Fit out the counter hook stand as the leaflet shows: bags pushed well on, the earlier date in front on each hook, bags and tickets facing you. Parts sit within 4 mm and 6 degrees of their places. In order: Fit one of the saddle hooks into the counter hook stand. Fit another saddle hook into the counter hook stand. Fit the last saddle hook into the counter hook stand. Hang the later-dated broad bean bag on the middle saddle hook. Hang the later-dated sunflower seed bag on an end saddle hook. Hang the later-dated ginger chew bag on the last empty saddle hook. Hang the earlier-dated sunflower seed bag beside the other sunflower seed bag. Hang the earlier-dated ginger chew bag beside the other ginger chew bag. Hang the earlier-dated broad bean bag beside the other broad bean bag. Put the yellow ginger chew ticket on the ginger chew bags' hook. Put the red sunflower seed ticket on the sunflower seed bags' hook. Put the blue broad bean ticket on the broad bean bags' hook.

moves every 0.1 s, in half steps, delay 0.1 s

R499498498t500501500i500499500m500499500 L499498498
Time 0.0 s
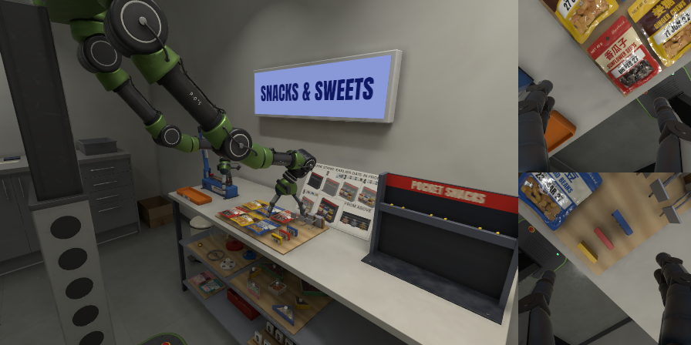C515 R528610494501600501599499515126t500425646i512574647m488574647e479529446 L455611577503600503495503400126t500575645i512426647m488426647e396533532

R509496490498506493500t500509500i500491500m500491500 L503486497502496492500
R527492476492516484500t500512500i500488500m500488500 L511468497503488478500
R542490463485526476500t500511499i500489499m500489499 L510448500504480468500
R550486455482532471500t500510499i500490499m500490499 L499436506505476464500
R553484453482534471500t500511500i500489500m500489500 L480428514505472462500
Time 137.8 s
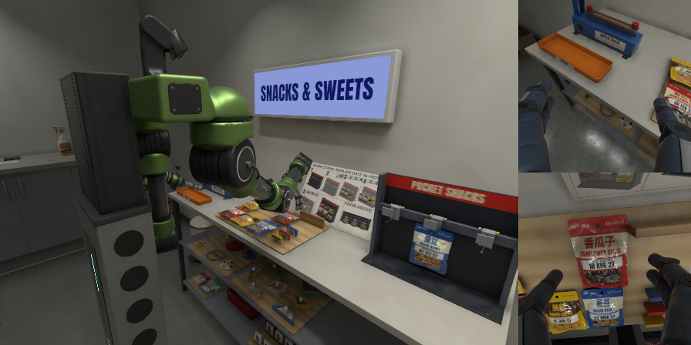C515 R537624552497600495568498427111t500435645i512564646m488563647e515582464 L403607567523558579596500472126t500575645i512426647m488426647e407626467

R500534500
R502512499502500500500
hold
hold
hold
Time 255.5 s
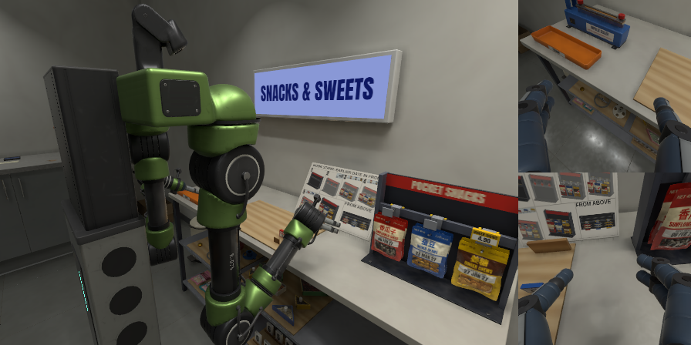C515 R559608467564548560568500427083t500449645i512549647m488549646e482626370 L410607550524558578596500471126t500575645i512426647m488426647e412626451

R378540569510498492500
R379540567511498490500
R379540567511498490500
R381542566511498490500
R397548561510496492500
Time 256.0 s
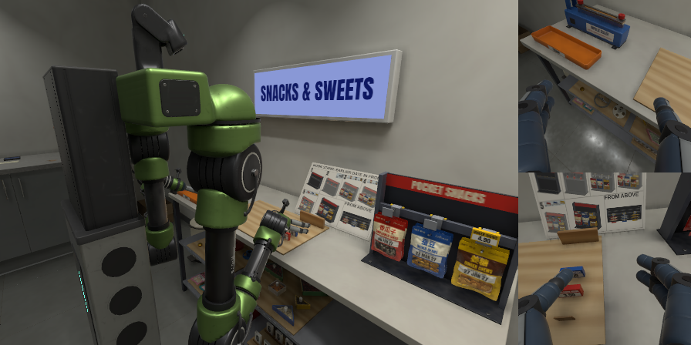C515 R535616482567541562568500427083t500449645i512549647m488549646e480624360 L410606550524558578596500471126t500575645i512426647m488426647e412626451

R419556554508496494500
R455570543505498495500
R484578531
R500562516
hold
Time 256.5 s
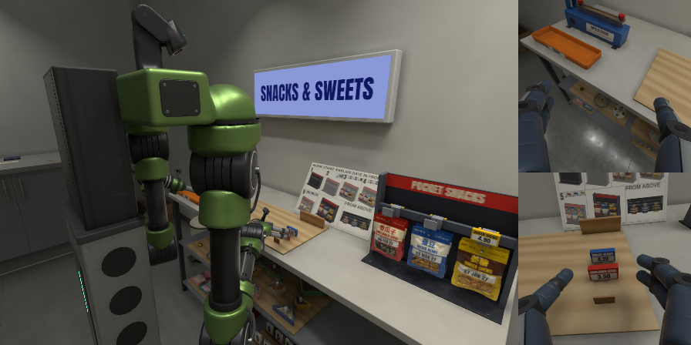C515 R521629493568534564568500427083t500449645i512549647m488549646e484625360 L410607550524558578596500471126t500575645i512426647m488426647e412626451

hold
hold
R499500498
hold
R505506503t500506500i500495500m500494500
R517520514
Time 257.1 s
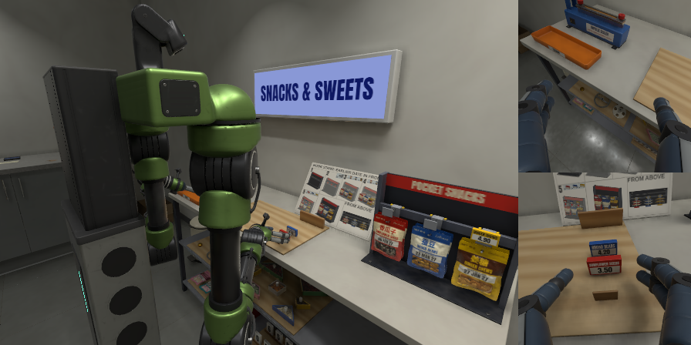C515 R521633494568534565569500427083t500449645i512549647m488549646e484625360 L410607550524558578596500471126t500575645i512426647m488426647e412626451

R527530525t500506500i500495500
R534530531t500506500i500495500m500495500
R528520527t500505500i500495500m500495500
R519512515t500505500i500495500m500495500
Rt500505500i500495500m500495500
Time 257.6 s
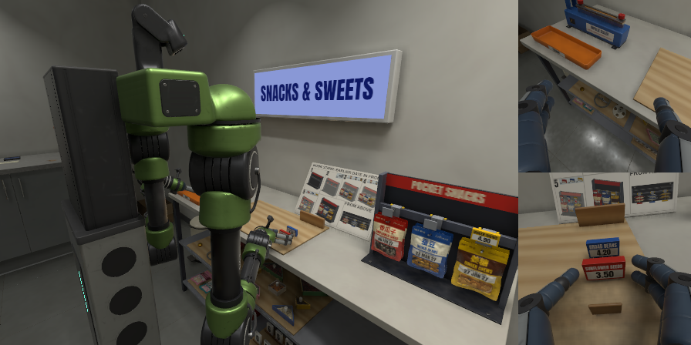C515 R526638499568534565569500427066t500458645i512542647m488542646e484625365 L410607550524558578596500471126t500575645i512426647m488426647e412626451

Rt500505500i500495500m500495500
Rt500505500i500495500m500495500
Rt500505500i500495500m500495500
Rt500499500i500495500m500495500
Rt500499500i500495500m500500501
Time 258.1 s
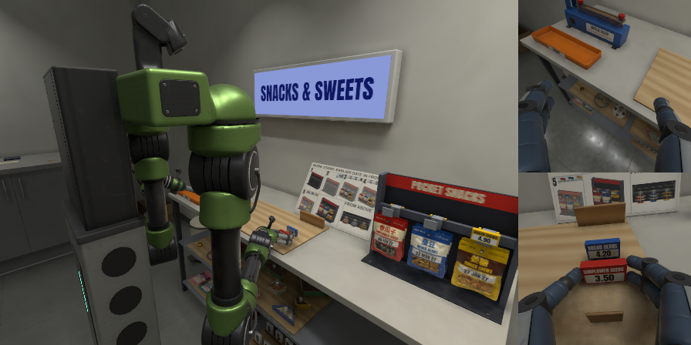C515 R527639500568534565569500427054t500464645i512535647m488535646e484625366 L410607550524558578596500471126t500575645i512426647m488426647e412626451

Rt500503500i500499500m500499500
Rt500509499i500497499m500496499
Rt500513498i500494499m500492499
Rt500512498i500492499m500492499
Rt500512498i500491499m500491499
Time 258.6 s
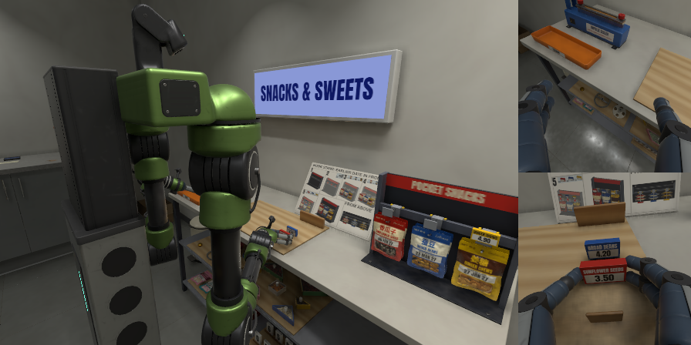C515 R527639500568534565569500427051t500465645i512534646m488534647e484625366 L410607550524558578596500471126t500575645i512426647m488426647e412626451

hold
hold
R501500496
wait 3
R501476496
R501452496
R503422497
R503406495
R512402486
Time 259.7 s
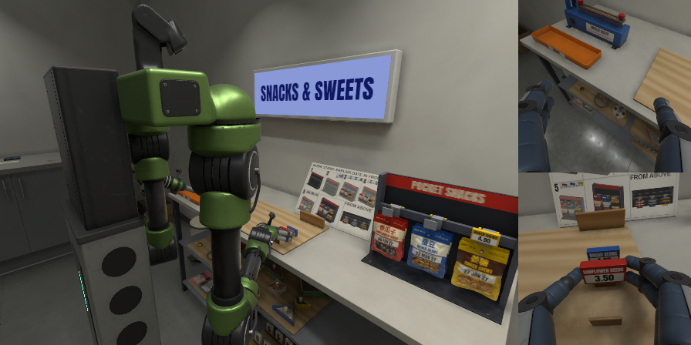C515 R527633499568534565569500427051t500465645i512533647m488533647e484625367 L410607550524558578596500471126t500575645i512426647m488426647e412626451

R525406475
R548416456
R567426436
R580434423
R588436416
